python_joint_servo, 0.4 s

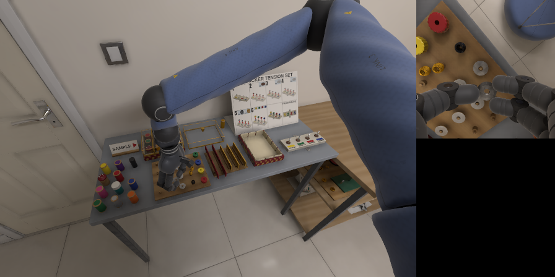R joints 106 3 -108 119 -67 5 48, 512 160 68, 0 1 -100, -92 39 0, 13, tips 0 -19 158, 15 17 160, -15 16 160. Torso joints 658. Base. Head 4 43. Camera 138 6 659, 72 5 -69, 7 -100 0
arm.servo_j([1.852, 0.046, -1.890, 2.078, -1.166, 0.093, 0.839])
arm.gripper.move(0.013)
arm.move_thumb(0.000, -0.019, 0.158)
arm.move_index(0.015, 0.017, 0.160)
arm.move_middle(-0.015, 0.016, 0.160)
torso.move(0.658)
base.move(0.000, 0.000, 0.000)
head.move(0.073, 0.755)

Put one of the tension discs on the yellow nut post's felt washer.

arm.servo_j([1.877, 0.222, -1.941, 2.110, -1.158, 0.104, 0.687])
arm.gripper.move(0.000)
arm.move_thumb(0.000, -0.017, 0.157)
arm.move_index(0.015, 0.015, 0.159)
arm.move_middle(-0.015, 0.014, 0.160)
base.move(0.000, 0.000, 0.001)
head.move(0.072, 0.754)
